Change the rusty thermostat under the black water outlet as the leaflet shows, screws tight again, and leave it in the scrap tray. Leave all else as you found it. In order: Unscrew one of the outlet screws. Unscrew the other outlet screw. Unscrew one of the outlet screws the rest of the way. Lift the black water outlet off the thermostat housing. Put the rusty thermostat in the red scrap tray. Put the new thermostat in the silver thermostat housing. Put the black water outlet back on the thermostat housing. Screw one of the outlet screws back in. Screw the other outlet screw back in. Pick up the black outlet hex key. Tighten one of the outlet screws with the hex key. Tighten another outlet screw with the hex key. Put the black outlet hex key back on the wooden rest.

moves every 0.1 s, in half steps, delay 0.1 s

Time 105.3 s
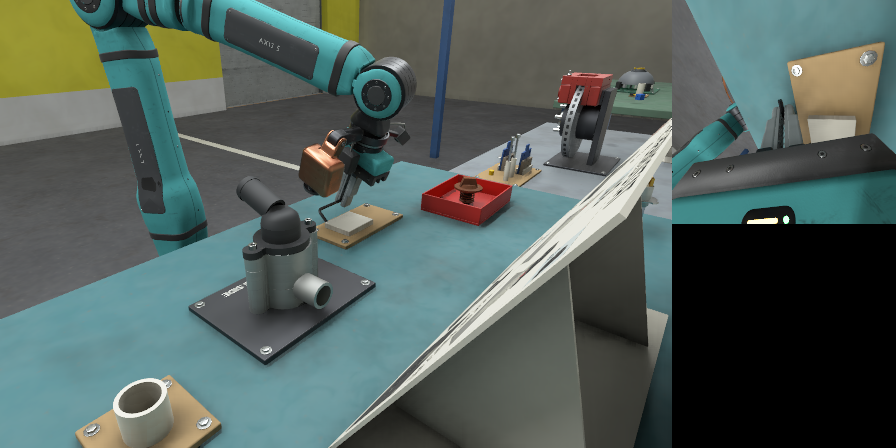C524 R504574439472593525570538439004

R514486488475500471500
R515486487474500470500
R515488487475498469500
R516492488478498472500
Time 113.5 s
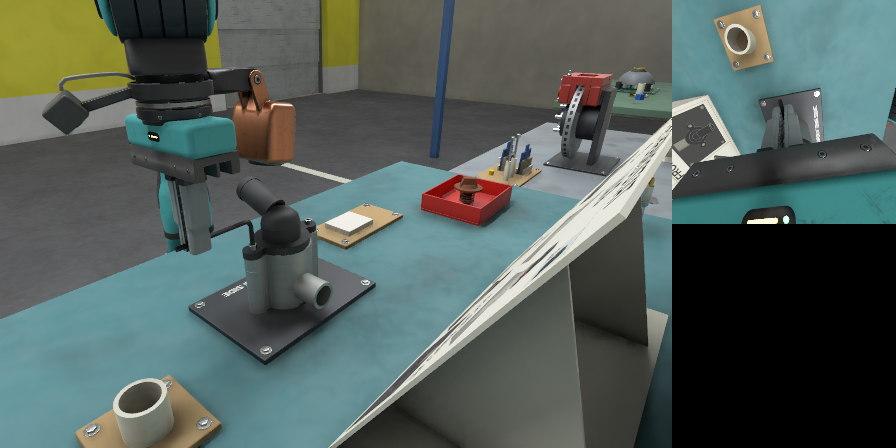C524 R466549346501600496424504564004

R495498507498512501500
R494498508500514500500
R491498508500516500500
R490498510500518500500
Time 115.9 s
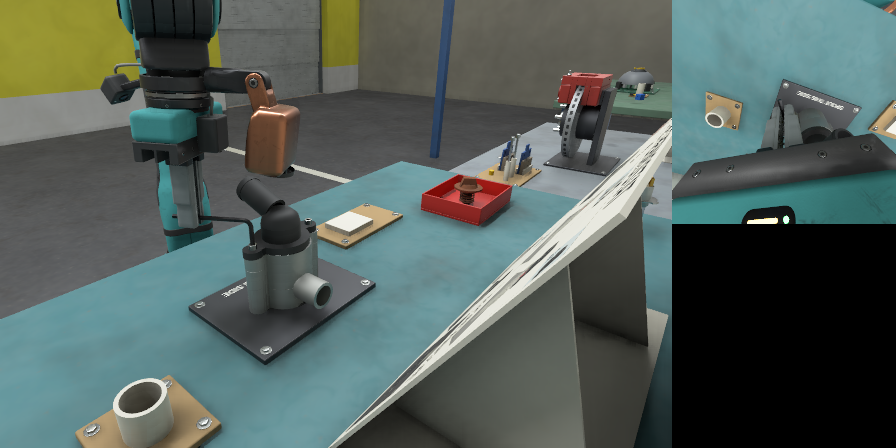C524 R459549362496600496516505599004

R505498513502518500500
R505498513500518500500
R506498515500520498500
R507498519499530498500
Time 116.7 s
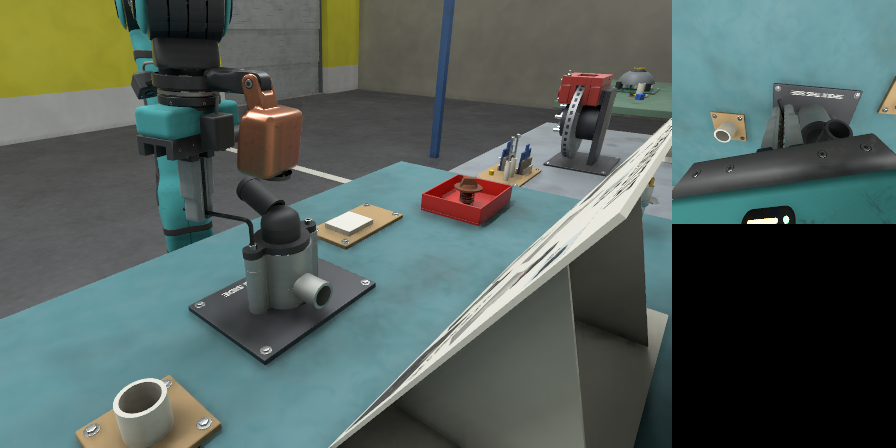C524 R460549366495600497540505592004

R513498520502532499500
R511498514501524497500
R509498513500520497500
R510498513499520498500
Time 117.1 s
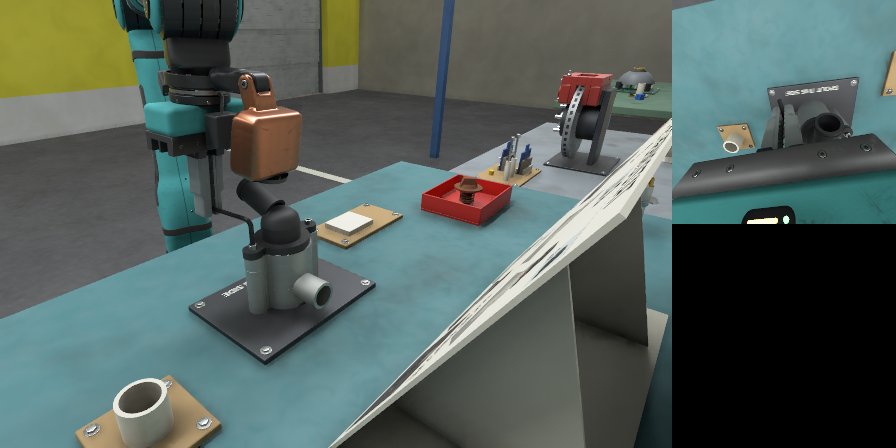C524 R462549369494600498559505580004

R510498513499520498500
hold
hold
hold
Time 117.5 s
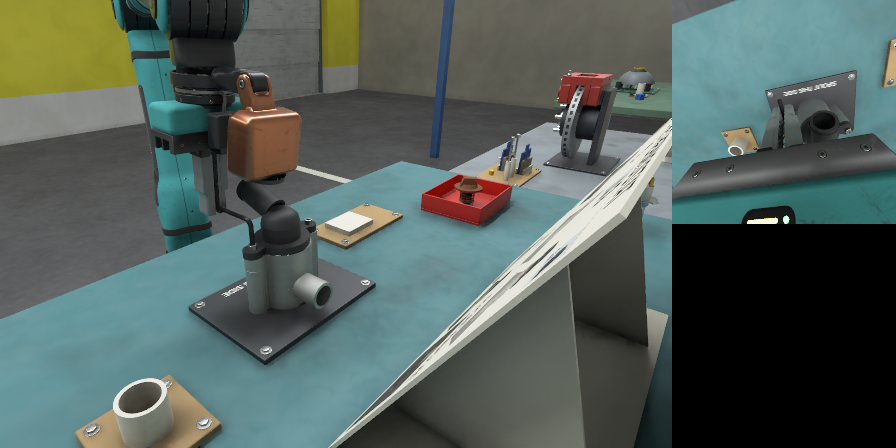C524 R463549370494600498566505575004

hold
R500498500501494499500
R499496496501486499500
R495494491501478499500
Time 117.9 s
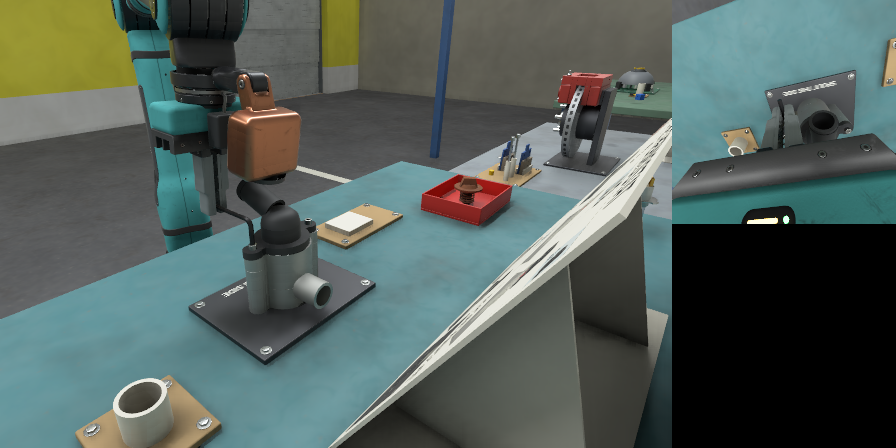C524 R463549370494600499566505575004

R494490490500476500500
R494480492500482500500
R496464495
R499438498
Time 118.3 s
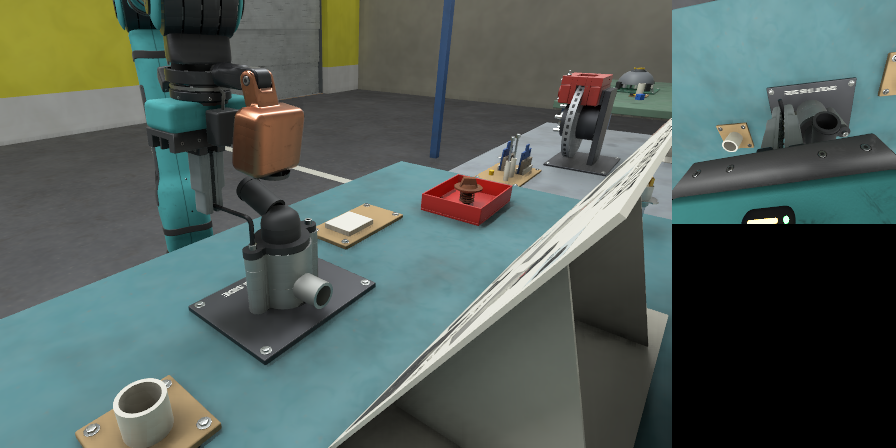C524 R463547369494600499557504582004

R502416506500502500500
R520410525500518500500
R540416550500538500500
R562442576500554500500
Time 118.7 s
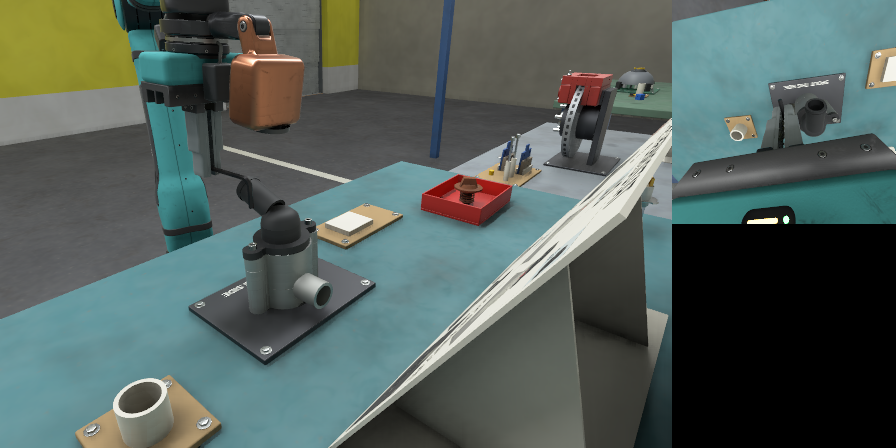C524 R464535371495600499561504579004

R576468593500564500500
R585488602500568500500
R584504601501566498500
R571528586501554498500
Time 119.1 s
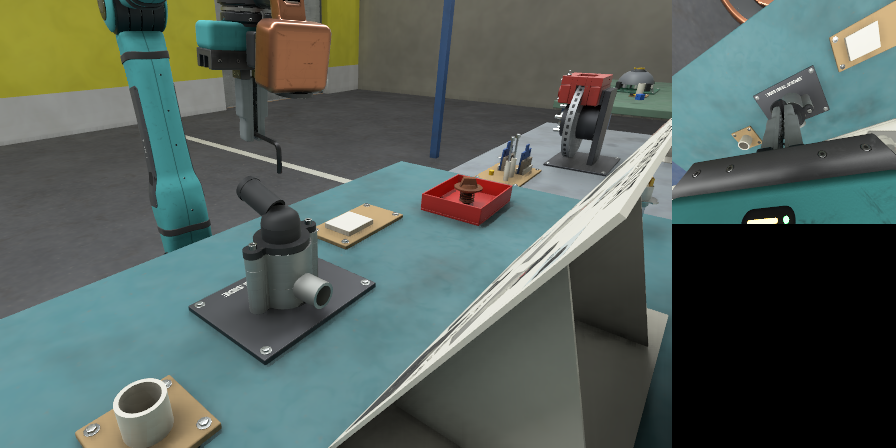C524 R476529385494600500585505553004

R553552564501540498500
R531568539
R514570519
R504558508501504498500
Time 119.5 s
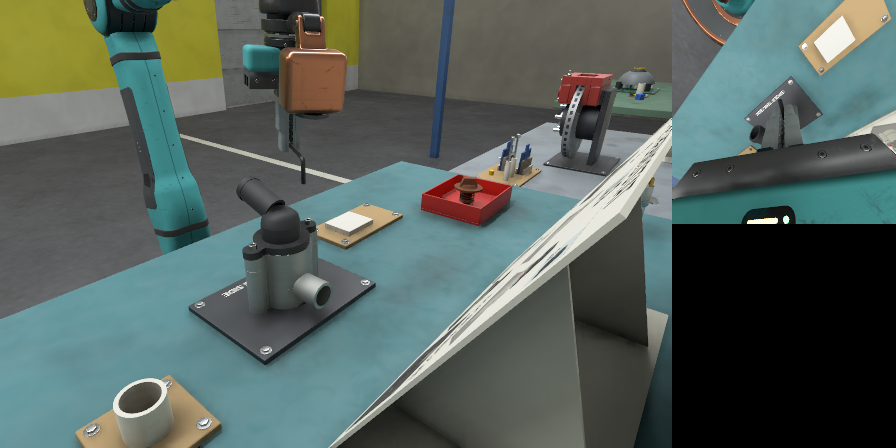C524 R485536394494600501594505534004

R501542504
hold
hold
R497502501
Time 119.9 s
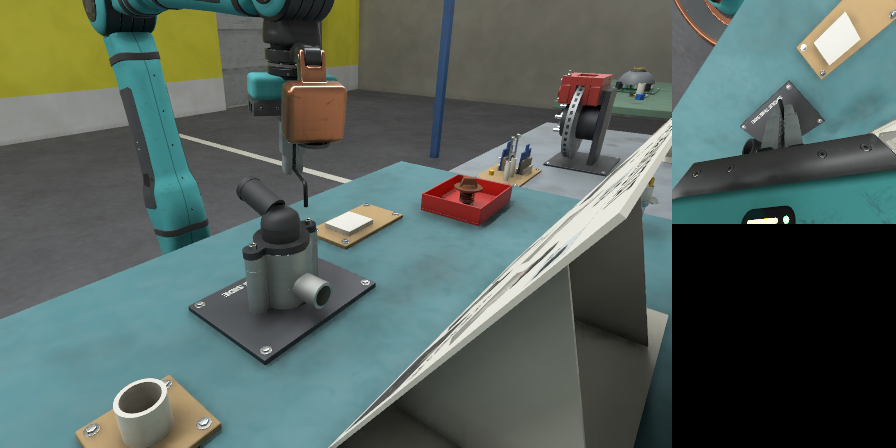C524 R485544395495600502594504533004

hold
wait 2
R507504498496510499500
R515510494495518496500
R517514493493522496500
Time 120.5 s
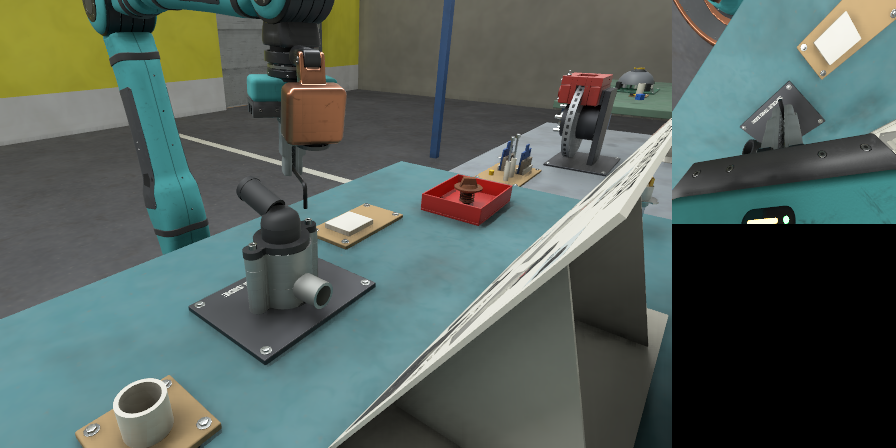C524 R485545395495600502595504532004

R517514493493520494500
R509512496
R504508499499508498500
hold
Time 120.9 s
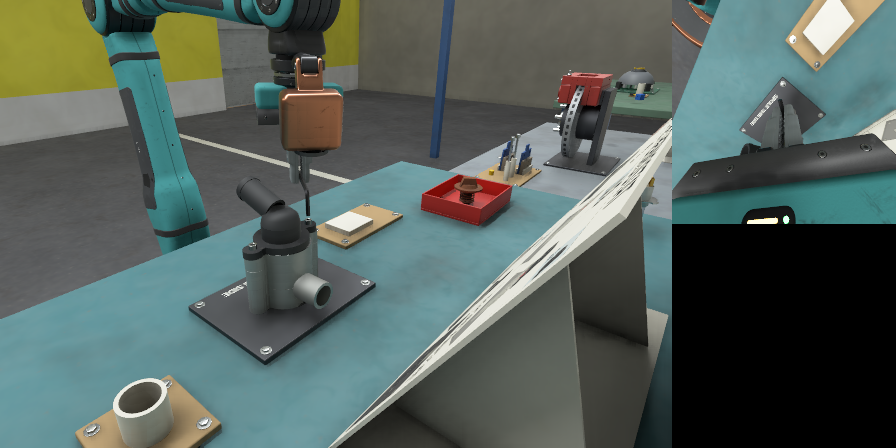C524 R488547394498600499598503521004

R500502502
R500502502500502500500
R501502504498504500500
R502502502
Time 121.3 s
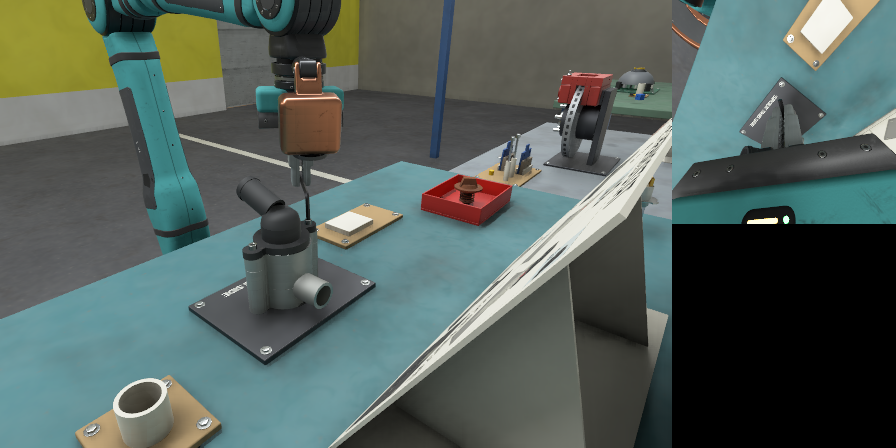C524 R488548394498600499598502519004

R502500502500506500500
R502500500500506500500
R504500499500506500500
R506500501500508500500
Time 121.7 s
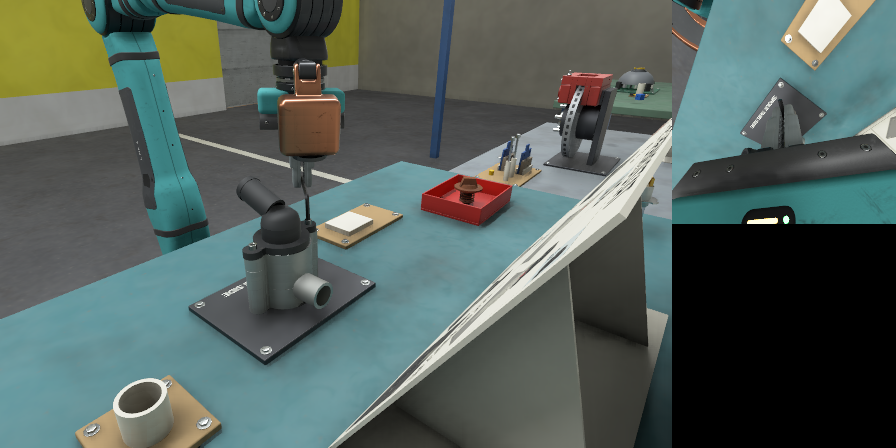C524 R489549394498600499599502516004

R506500503500508500500
R506500503500508500500
R503500504500508498500
R502500502500508498500
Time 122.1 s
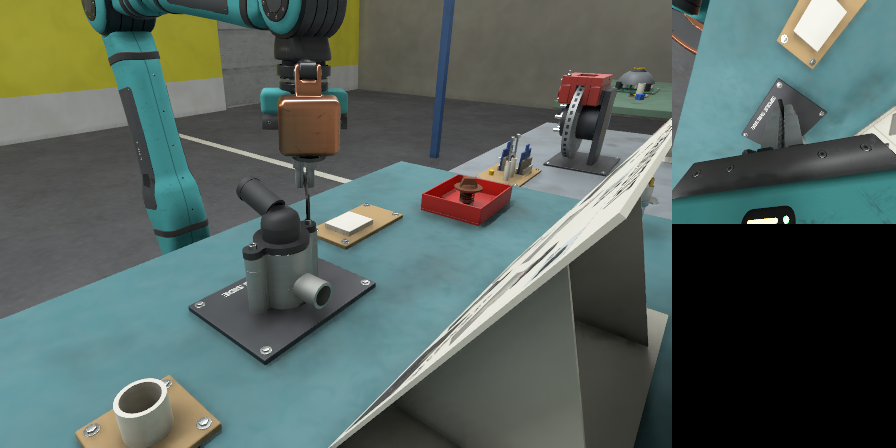C524 R490549394498600498599503512004

R502500502500510500500
R504498500500510500500
R506498500500512500500
R508498501500514500500
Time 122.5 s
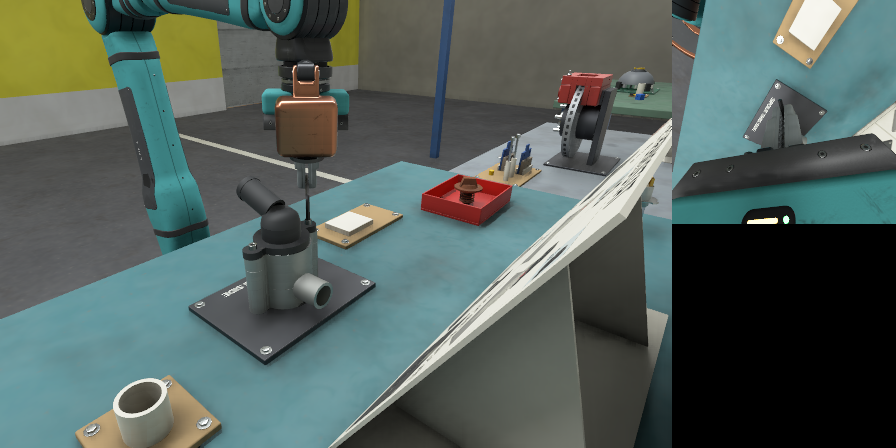C524 R490549394498600499600502507004

R510498500500514500500
R510500500500518500500
R512500500500522500500
R518500500500530500500
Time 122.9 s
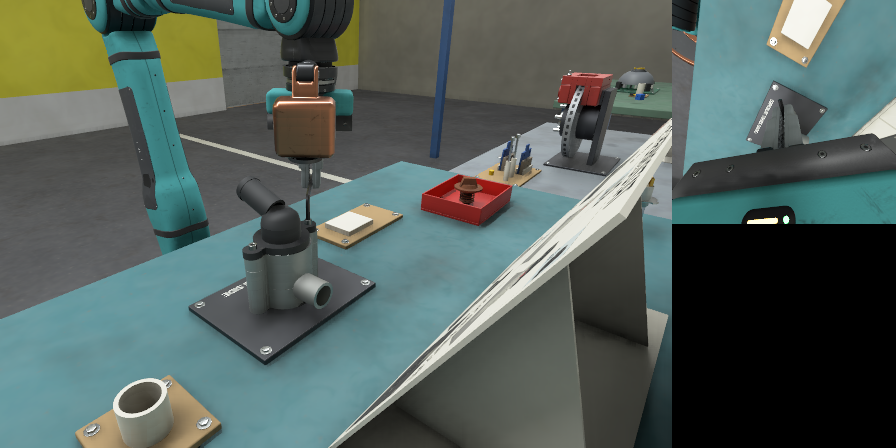C524 R492549394498600499600502498004

R522498497500538500500
R526498496500544500500
R527498494500548500500
R528498490498548498500
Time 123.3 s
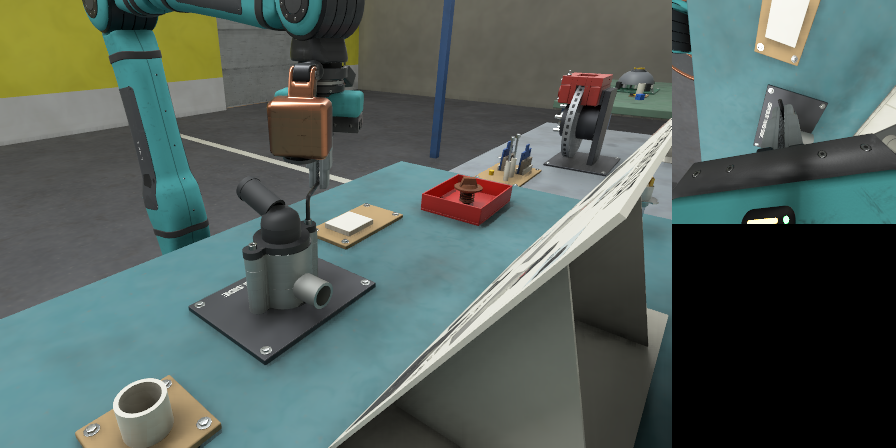C524 R495549394497600500598503482004

R528498488498548499500
R527498486497550499500
R526500484498550501500
R525500482498550501500
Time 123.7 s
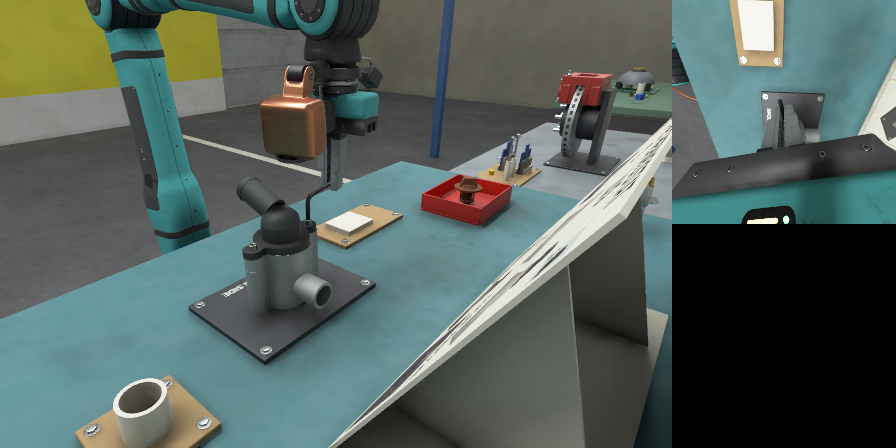C524 R500549392498600501588502453004

R524500482500548500500
R522500479499548498500
R520500478499550498500
R520500475499550499500
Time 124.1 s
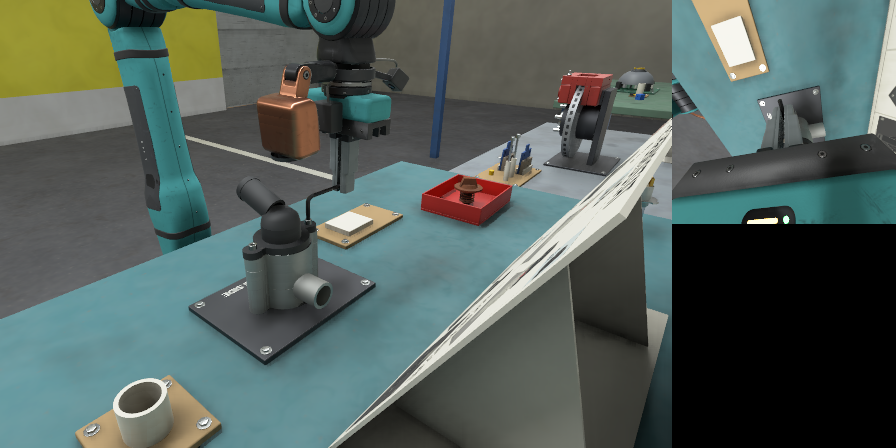C524 R504549389497600501572503431004

R519500474499550499500
R517500472497550500500
R515500471497550501500
R513500470498550499500
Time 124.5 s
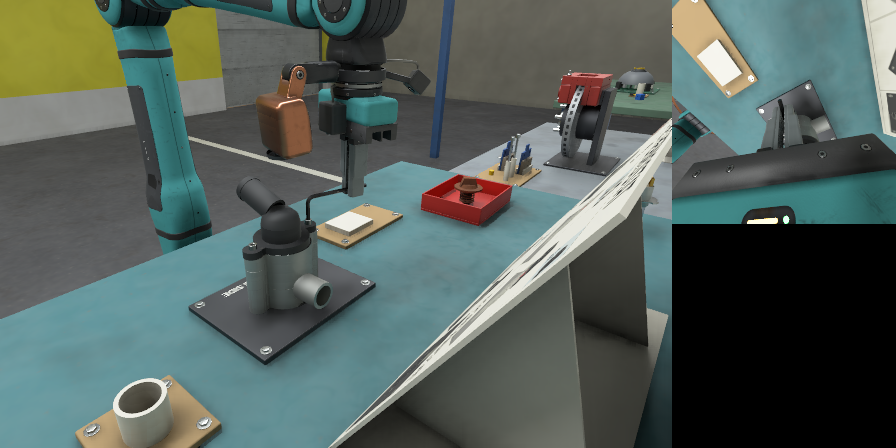C524 R507549386498600502554503416004

R511500470498550499500
R509500469498550499500
R506500468498550499500
R504500468498550499500
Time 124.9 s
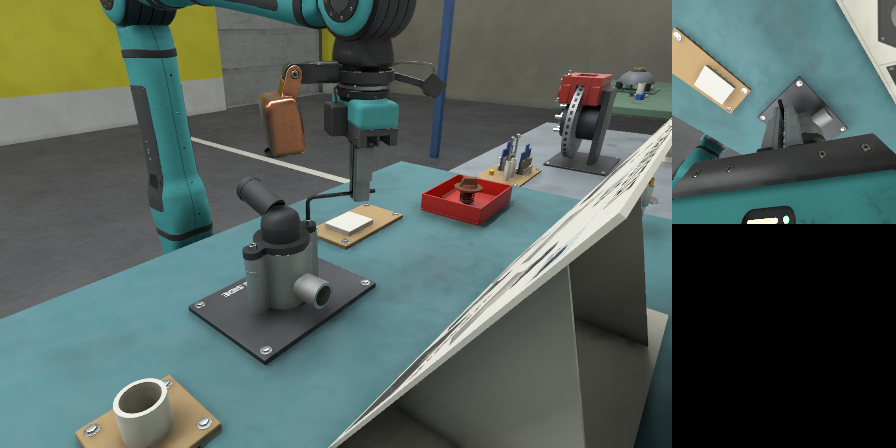C524 R509549381498600502525503403004

R502500468498550500500
R500500468498550500500
R498500468498548500500
R498500476498536500500
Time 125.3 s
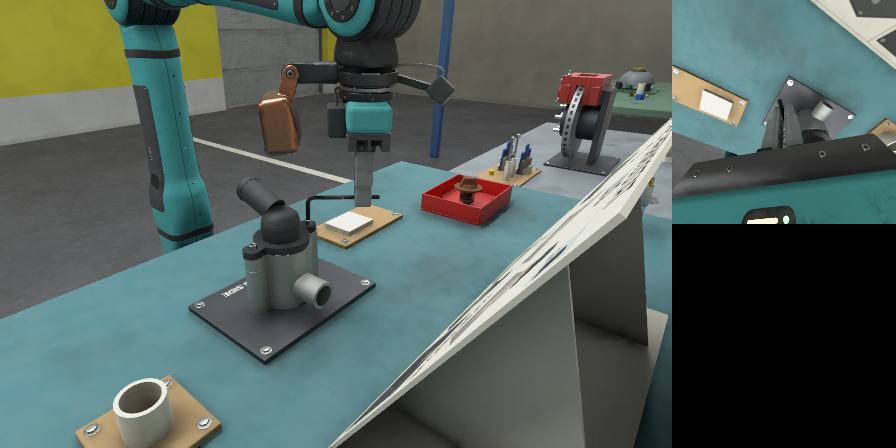C524 R509549377499600503499503400004

R499500484
hold
hold
hold
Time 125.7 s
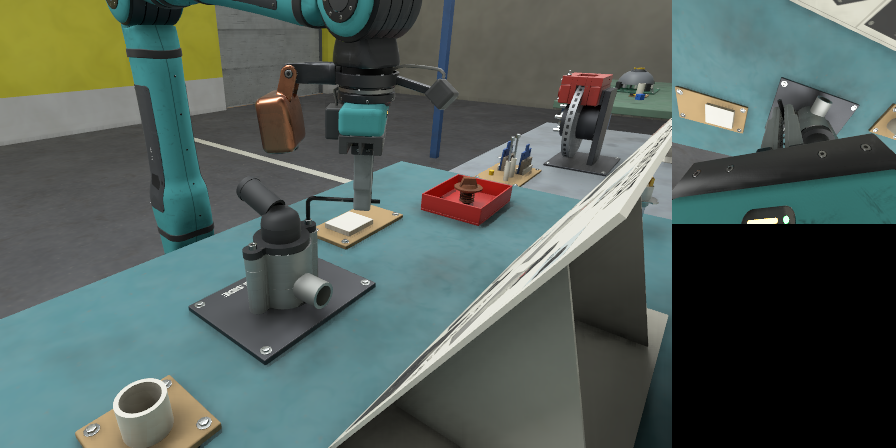C524 R509549374499600503485503401004

R500500500498494500500
R501500506498486498500
R500498512498478498500
R500494516500474498500
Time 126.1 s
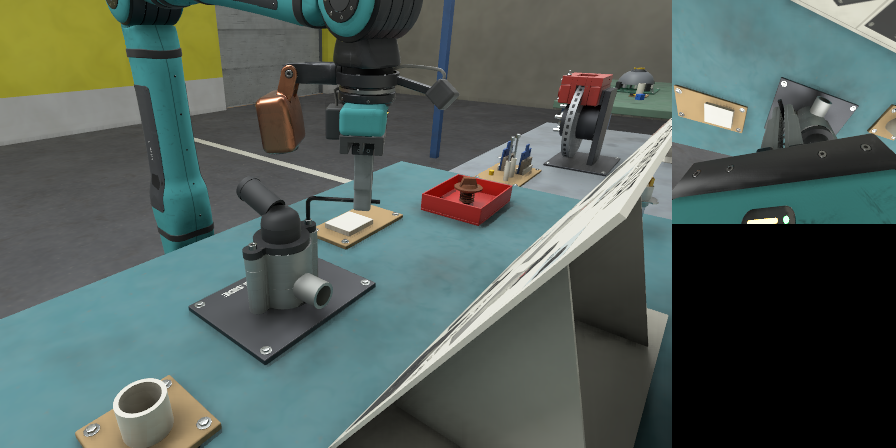C524 R509549374499600503487503401004

R499484514500480498500
R500468508500488498500
R500440506
R500418508500494500500
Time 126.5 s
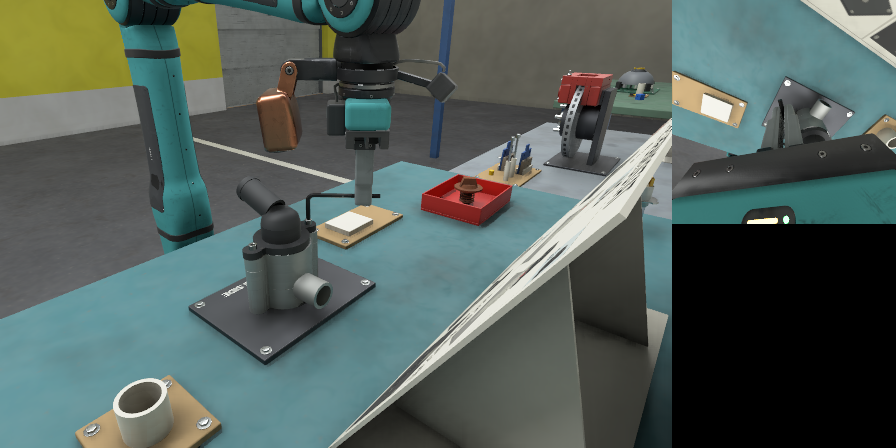C524 R510547376500600502498502400004

R506410536500482500500
R514416568500464500500
R522442602500448500500
R527468622500436500500
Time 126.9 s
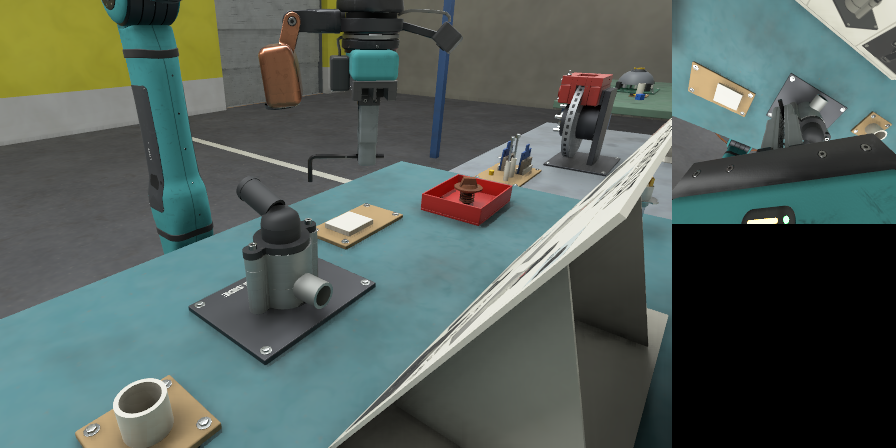C524 R511534381499600502507502400004

R530488634500430500500
R532498636500428498500
R531508637503430499500
R530524630503432499500
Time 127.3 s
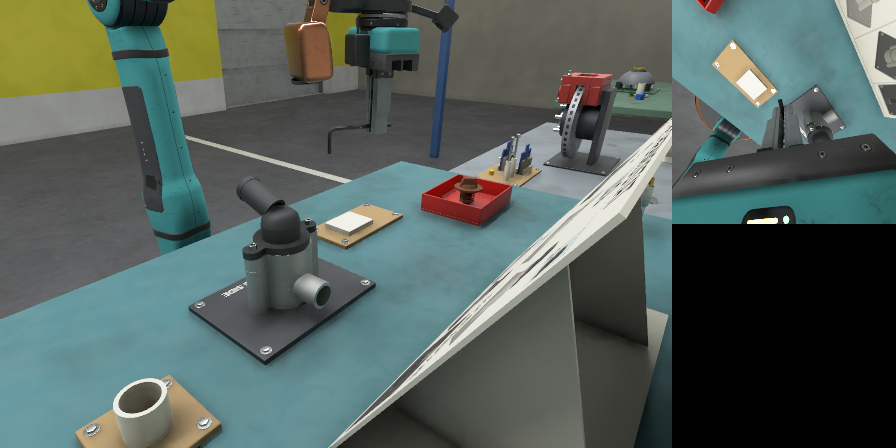C524 R516531401498600501544501410004

R527556613503442499500
R520584590503454500500
R512610559501470499500
R505620531
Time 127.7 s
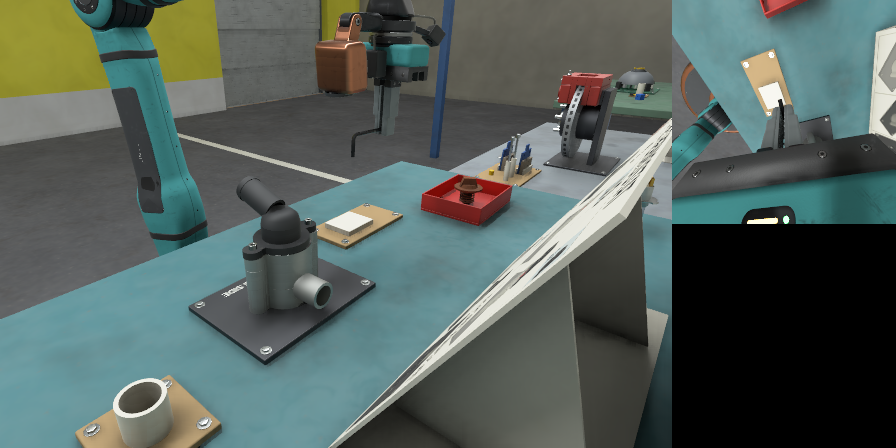C524 R520538420498600501572502430004

R501612513
R498596504
R497568503500500500500
R498546501
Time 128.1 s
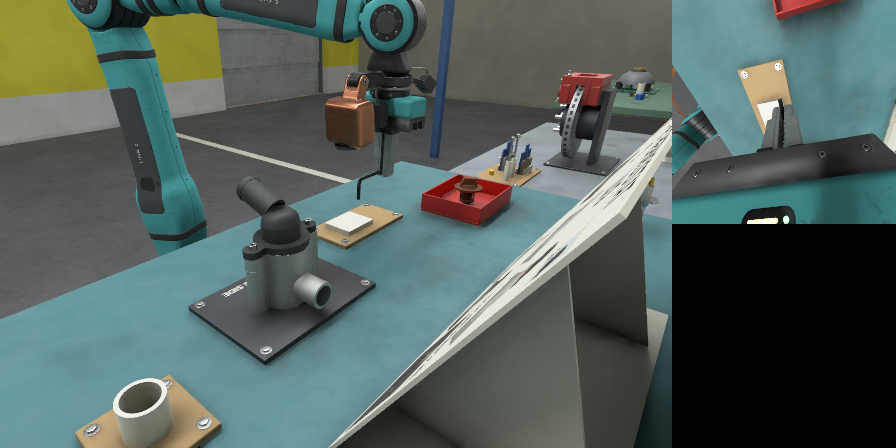C524 R521557424498600501576502435004

R498524501
hold
hold
hold
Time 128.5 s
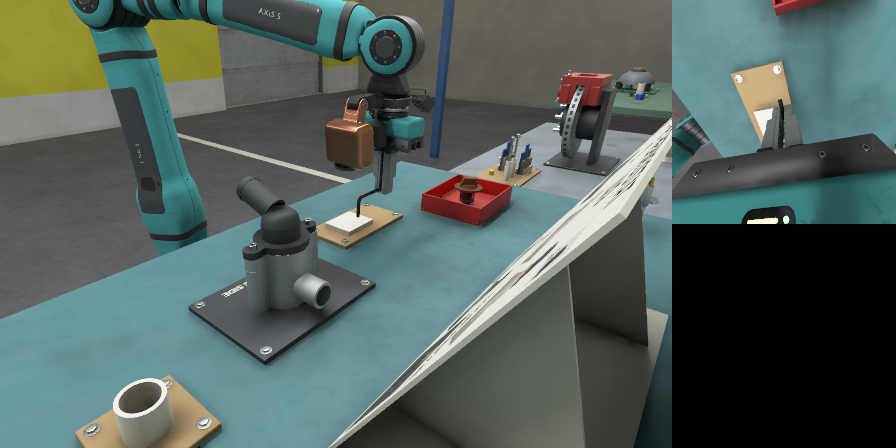C524 R521563424498600501576502435004

hold
R497508500500500497500
R496520501502500496500
R494534500502500493500
R494538500502500493500
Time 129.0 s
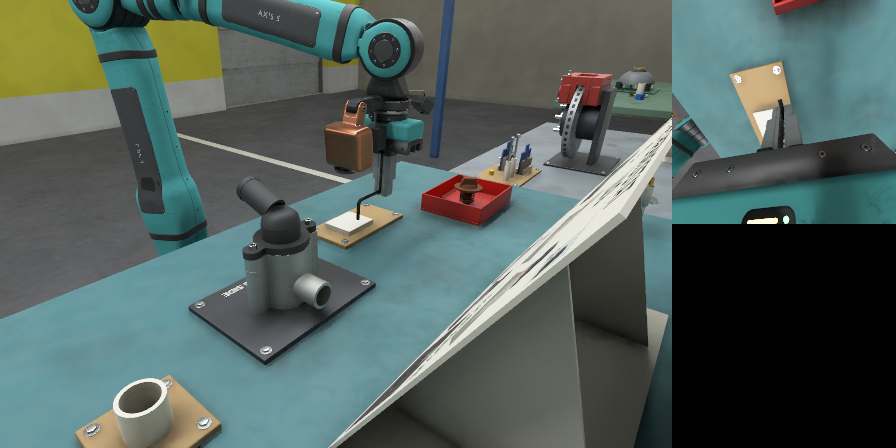C524 R521564424499600501576502435004

R493530504
R488518508
R485508513
R483504514
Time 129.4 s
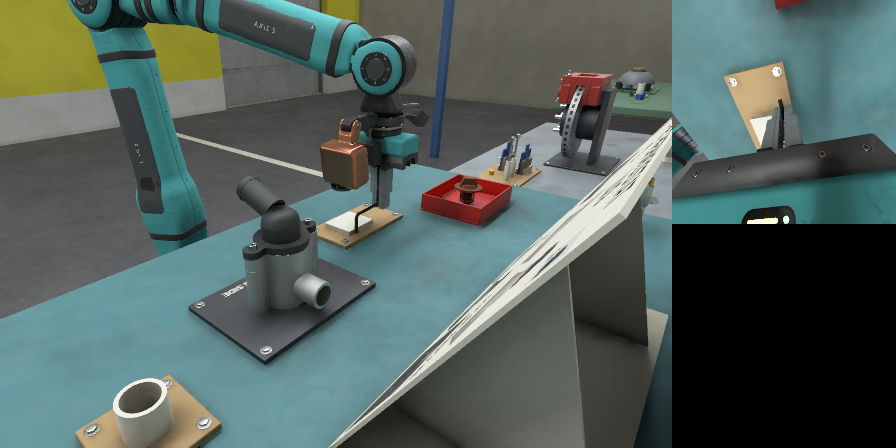C524 R520570424502600502576500435004

R483502514
R483502514502502499500
R483504514
R483506514499502496500
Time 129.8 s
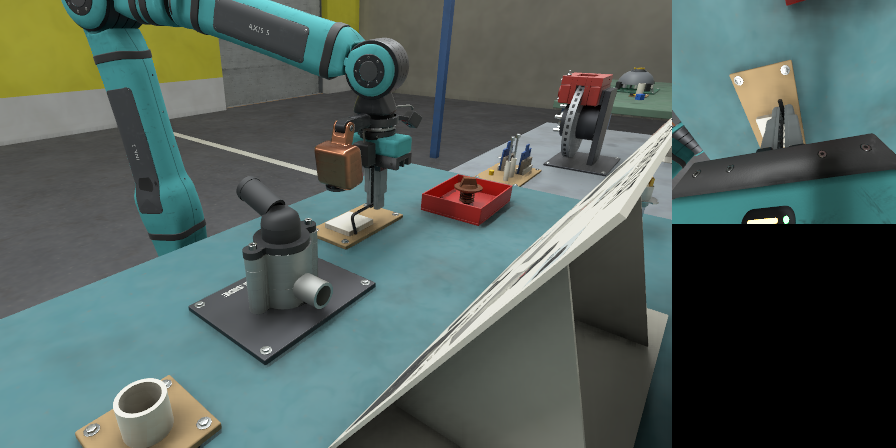C524 R518570426502600502577499436004

R483508514490502488500
R482506516481502477500
R483504514473500468500
R483504514470500465500
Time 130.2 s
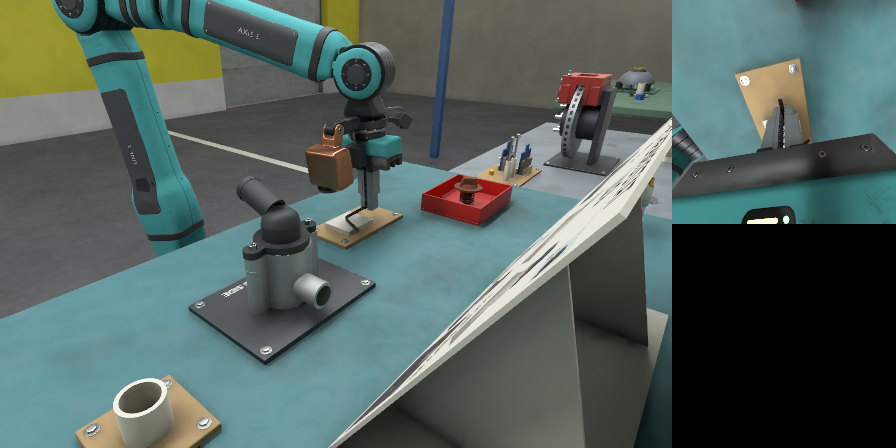C524 R516572428508600498576492435004

R485504513469500464500
R485504513469500464500
R486506512475500468500
R489508509482500476500
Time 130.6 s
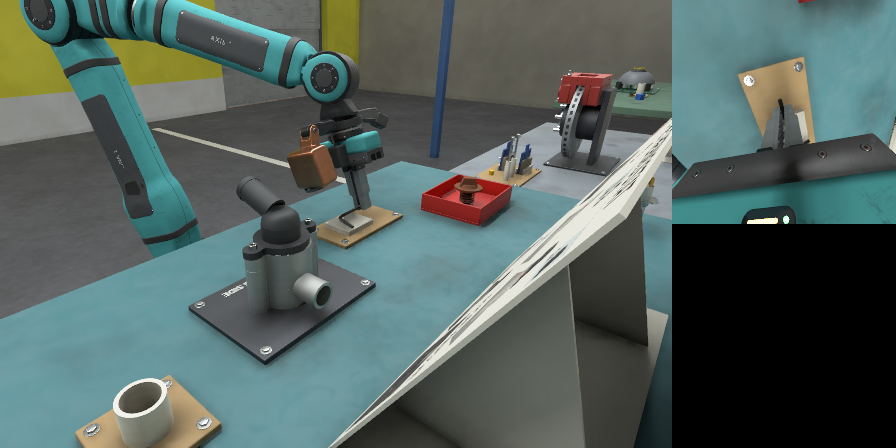C524 R513573430527594481572467439004

R494510505
R497512503495500494500
hold
hold
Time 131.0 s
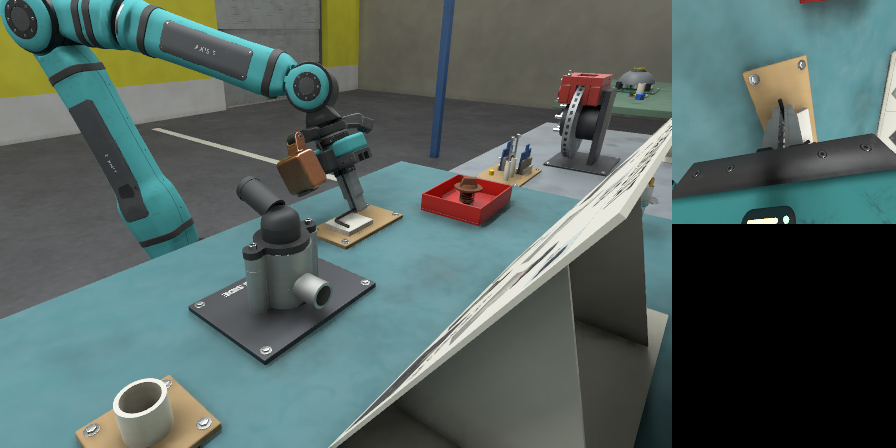C524 R512575431537589473568455442004

hold
hold
R501500502500500500511
hold
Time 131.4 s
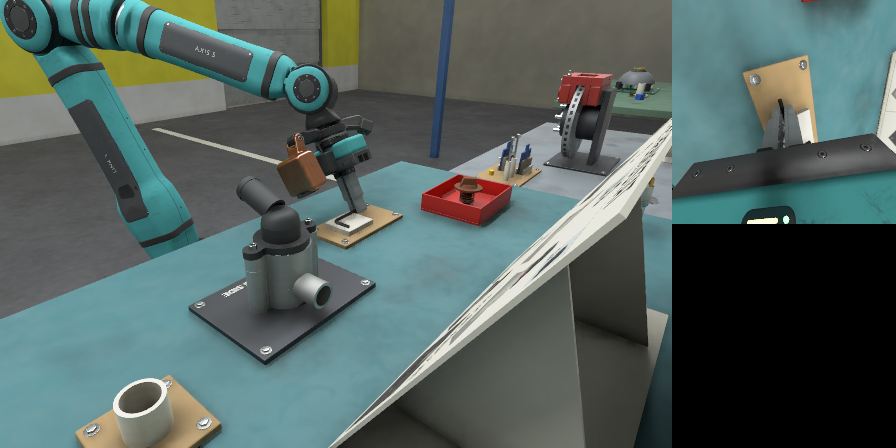C524 R512575431537589473568454442007

R503498500
hold
R503498500
R500496500
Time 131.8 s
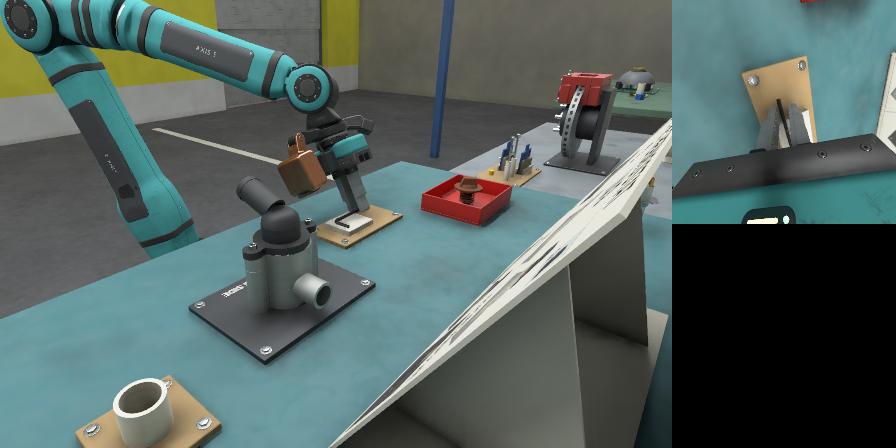C524 R512575431537589473568454442015

R497490503
R492480507
R486464512
R479448515500498500511
